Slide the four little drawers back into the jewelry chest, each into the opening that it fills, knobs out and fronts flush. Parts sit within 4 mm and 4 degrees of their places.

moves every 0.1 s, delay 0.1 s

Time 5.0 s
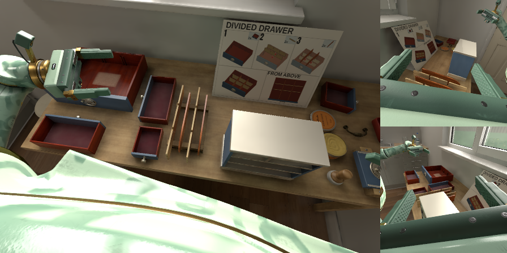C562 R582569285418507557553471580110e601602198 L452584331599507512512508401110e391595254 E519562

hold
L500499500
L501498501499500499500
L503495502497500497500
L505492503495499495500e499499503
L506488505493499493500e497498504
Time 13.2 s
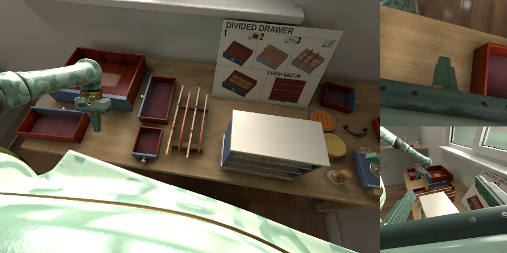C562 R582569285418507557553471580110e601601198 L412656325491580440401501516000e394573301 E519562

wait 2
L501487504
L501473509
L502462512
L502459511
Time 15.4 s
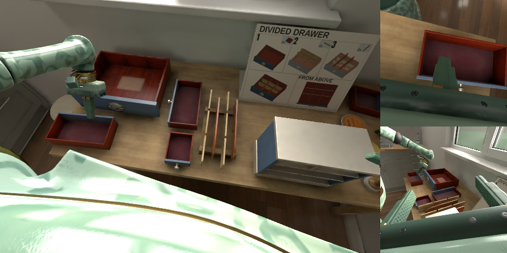C562 R582568285418507557553471580110e599602198 L413639330491580440401501516000e388565303 E519562

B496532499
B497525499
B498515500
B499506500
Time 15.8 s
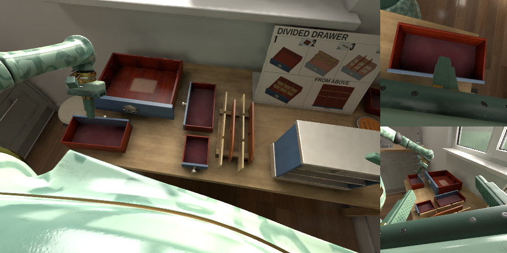C562 R582568285418507557553471580110e601602198 L413639330491580440401501516000e391565303 E519562

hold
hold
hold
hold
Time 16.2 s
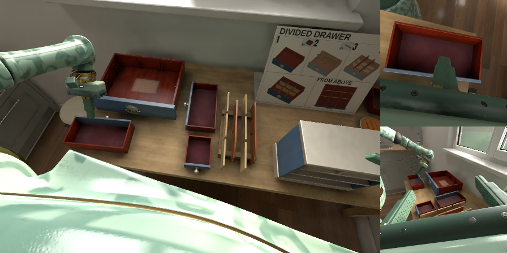C562 R582569285418507557553471580110e600602198 L412639330491580440401501516000e390565303 E519562

R507495504496503499500 L500485500500500500532
R515490508492505497500 L501469500
R520487510490507496500 L500459499
R522485511489508496500 L500455499
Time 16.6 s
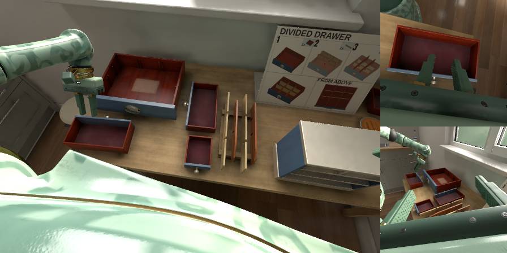C562 R585566287420512559555475579110e604599200 L413633330491580440401501516032e388561303 E519562

R523482511488508495500 L499459500
R523480510488508495500 L499469500
R523477510488509496500 L500483499
R523475509488509496500 L500494499
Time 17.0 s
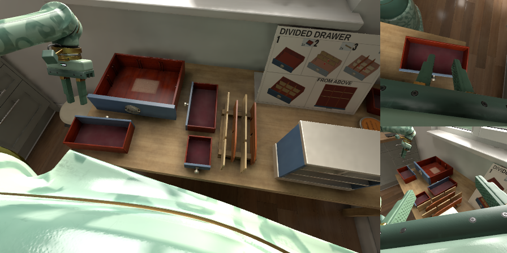C562 R595559292429529564563485576110e617588204 L412616330491580441401501516032e384552301 E519562

R524473508488509495500
R523473508488508495500e524458509
R519476506490507496500
R515481504493506497500
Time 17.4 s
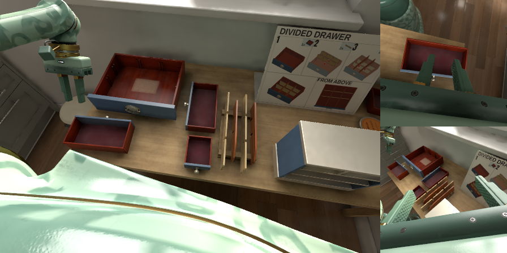C562 R606548296440547565571494570110e629571208 L412615330491580440401501516032e384552301 E519562

R509489502
R503496500
R500499500500500500500
R499500500
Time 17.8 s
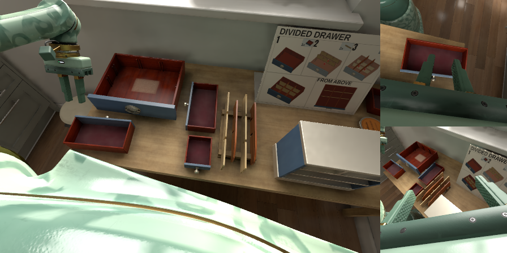C562 R610543297445553565575497566110e633562209 L412615330491579440401501516032e384552301 E519562

hold
hold
L499500501
L498502504502500499500
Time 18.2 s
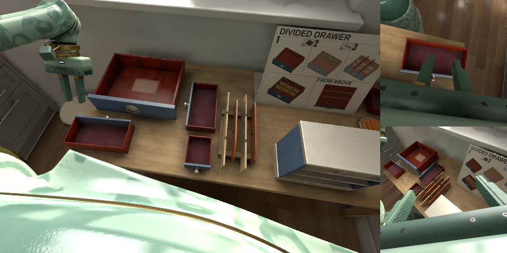C562 R610543297445553565575497566110e633562209 L412615330491579440401501516032e384552301 E519562

L495504507503501499500e500507498
L492505509504501499500e500511497
L489507511505500498500e500514496
L484508512505500499500e499513493
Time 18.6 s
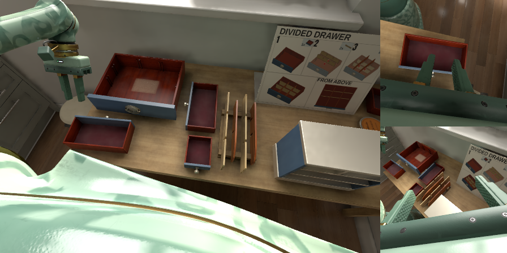C562 R610543297445553565575497566110e633562209 L410616333491582443402502517032e384554301 E519562

L480510510505499499500e499514492
L477511508505498499500e498514490
L474510505505498500500e497514490
L473509501504498501500e496512488
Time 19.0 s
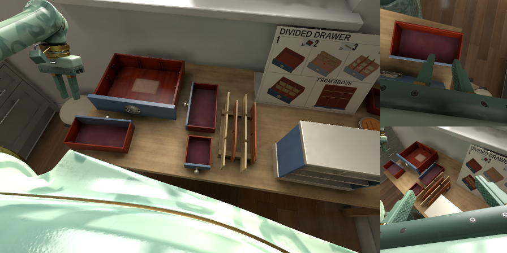C562 R610543297445553565575497566110e633562209 L402621338494586449401503515032e384561297 E519562

L473508498503497502500e496510489
L476507497502497502500e497509490
L481505496501498501500e498507492
L488502497
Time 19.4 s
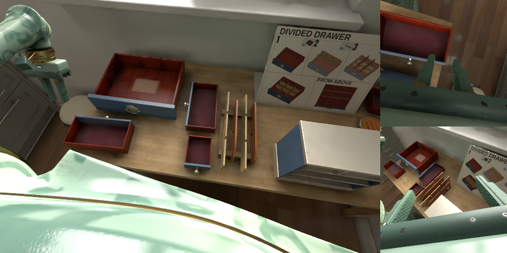C562 R610543297445553565575497566110e633562209 L390624337495588453401501511032e382566292 E519562

L496501499500499501500
hold
hold
hold
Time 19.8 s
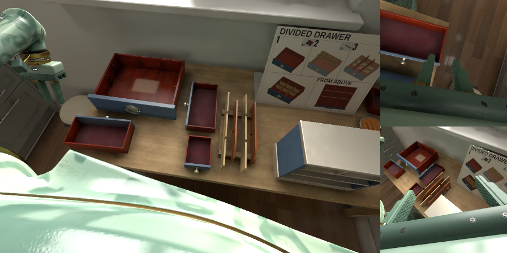C562 R610543297445553565575497566110e633562209 L388625337495588453400500510032e382566292 E519562

L499513501501501500500e503506500
L499527502e508514501
L500532500e511519501
L500529497500500500500e510518499
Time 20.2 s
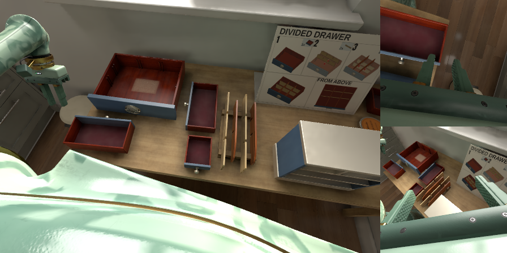C562 R610543297445553565575497566110e633562209 L387631337495588454401500510032e384569292 E519562

L500517497
hold
hold
L499500500500500500500
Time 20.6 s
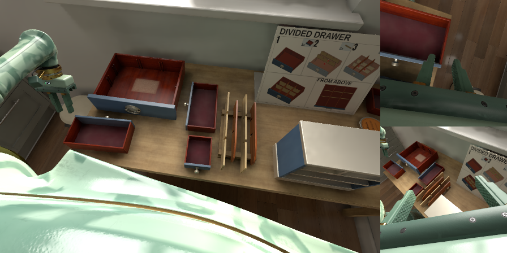C562 R610543297445553565575497566110e633562209 L388639337495588453401500510032e387574292 E519562

hold
hold
L500510497
L500521495499501499500
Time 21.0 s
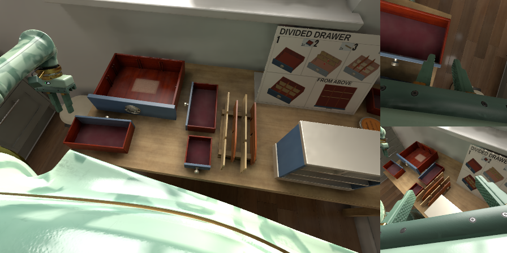C562 R610543297445553565575497566110e633562209 L387639337495588453401500510032e387574292 E519562

L500527495498502499500
L499528495
L499524495499501500500
L499517495
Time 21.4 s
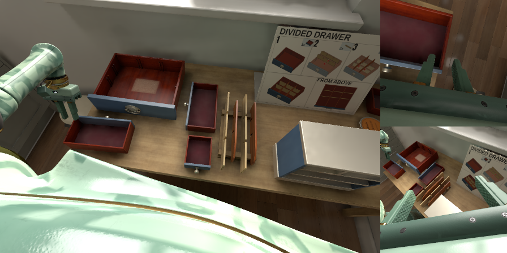C562 R610543297445553565575497566110e633562209 L387650335496587452401501512032e391580292 E519562

L500512496
L500510497
hold
L500501500
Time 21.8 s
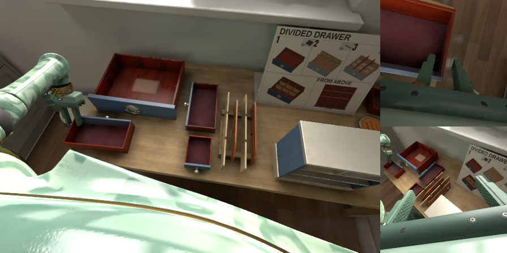C562 R610543297445553565575497566110e633562209 L387657333495587451401502512032e394583292 E519562

hold
L500500500500500500468
hold
hold
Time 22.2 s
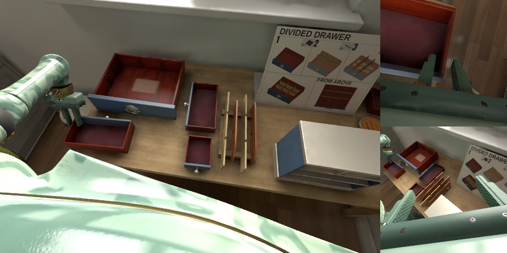C562 R610543297445553565575497566110e633562209 L387657333495587451401502512005e394583293 E519562

hold
hold
hold
L500486500500504500500
L500473501501509500500
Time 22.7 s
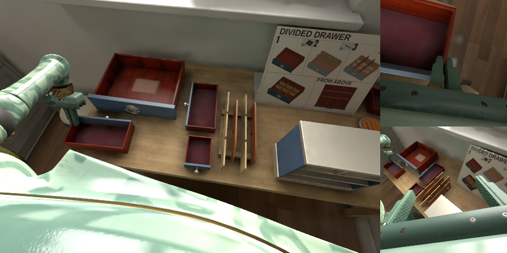C562 R610543297445553565575497566110e633562209 L387657333494587451401501513005e394583292 E519562

L500471501500513499500
L500474502499517499500
L500479503499518499500
L501483503500518499500e494496497
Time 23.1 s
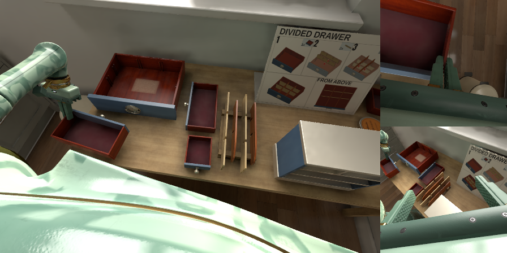C562 R610543297445553565575497566110e633562209 L387644334482587455408501539005e387577290 E519562

L501484503500518499500
L501485503499518500500
L501487503499518500500
L501488503500518499500
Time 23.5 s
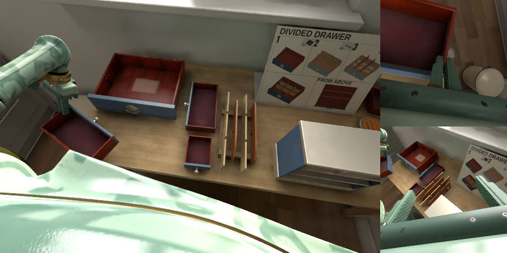C562 R610543297445553565575497566110e633562209 L387638335471587461420500560005e385575288 E519562

L501488503500518499500
L501489503499518500500
L501490504499518500500e498500496
L502490504500518500500
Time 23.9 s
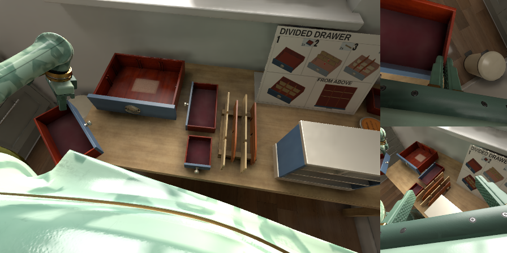C562 R610543297445553565575497566110e633562209 L388633337461588471441500581005e383573287 E519562

L502490503500518500500
L502490503499518500500
L502490504499518499500
L503490504499518499500
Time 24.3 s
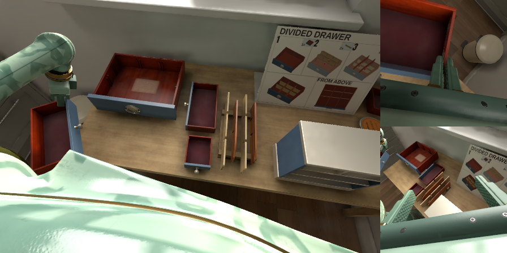C562 R610543297445553565575497566110e633562209 L389629339455588484466500594005e381572284 E519562

L503491504499518500500e497500494
L503491504499517500500
L504491504499517500500
L504490504499518500500
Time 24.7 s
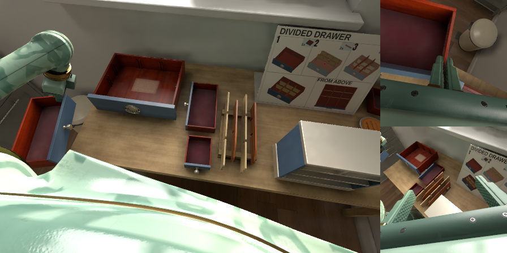C562 R610543297445553565575497566110e633562209 L390625341452588497494501600005e379571281 E519562

L504490504499518500500
L505490504500518500500
L506490503500518500500e495497491
L507489503499518501500
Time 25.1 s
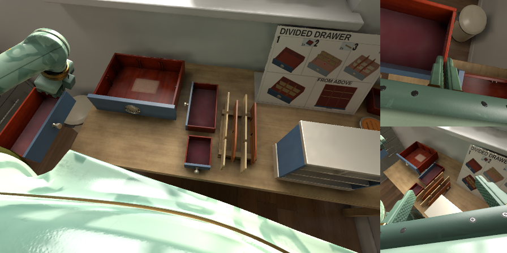C562 R610543297445553565575497566110e633562209 L393621343454588511523500597005e377569279 E519562

L508489504499518501500
L510487505499518500500
L514484504500518500500
L519483504500518500500
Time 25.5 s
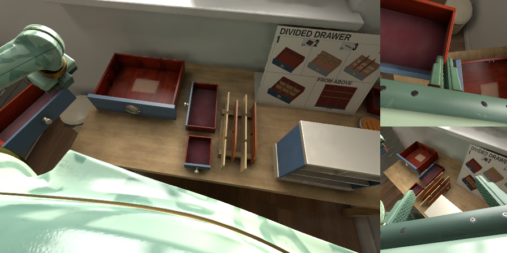C562 R610543297445553565575497566110e633562209 L398615345459588525553500585005e375566275 E519562

L525485504499518500500
L527489504499518500500
L522495504500518500500
L515501502500519500500e501511491
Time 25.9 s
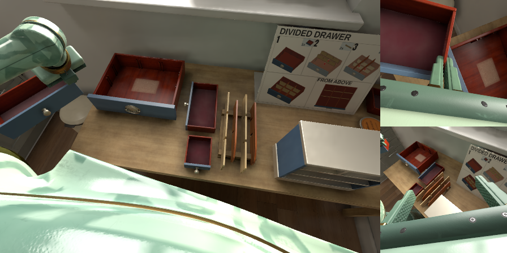C562 R610543297445553565575497566110e633562209 L408611347467588534572500569005e375565277 E519562

R500499499 L509503501500518500500
L508504501500518501500
L508504502499518501500
L507504502499518500500
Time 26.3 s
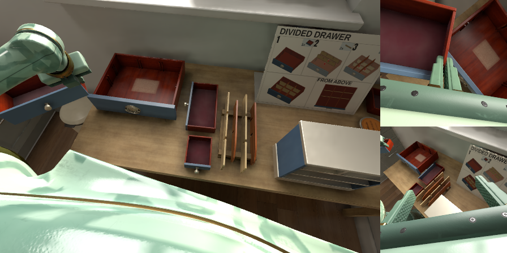C562 R610543297445553565575497566110e633562209 L413612348479588542589500545005e375569273 E519562

L506505502500518501500
L507506501500518501500
L508505501500518501500
L508506501500518501500
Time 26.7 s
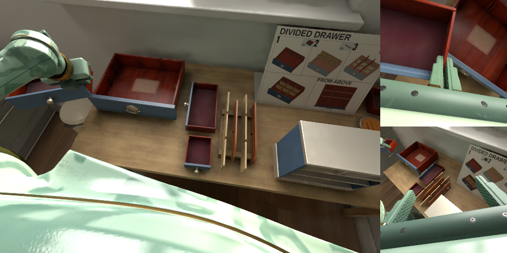C562 R610543297445553565575497566110e633562209 L417615350494588547599500514005e375571268 E519562

L509507502500517501500e501506494
L510508503500517500500
L513509503500515500500
L513510503500510501500
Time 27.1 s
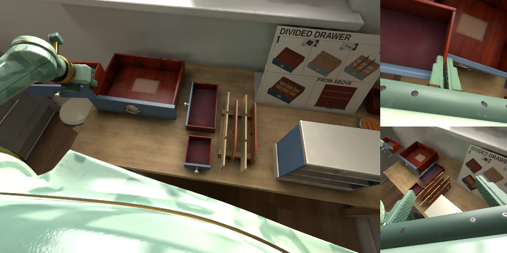C562 R610543297445553565575497566110e633562209 L421619351505588547600499490005e375573266 E519562

L508505502500505501500
hold
L500499499
hold
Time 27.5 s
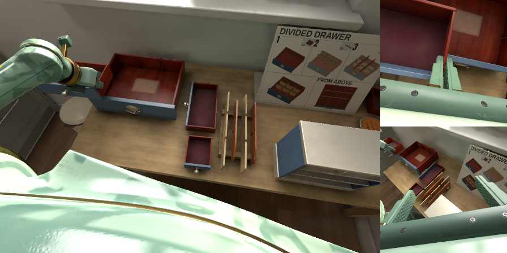C562 R610543297445553565575497566110e633562209 L424621352508588546599499484005e376573268 E519562

R498501499501500501500 L500499500501500501500
R487508495503501504500
R477513491504502507500
R483509493503502506500
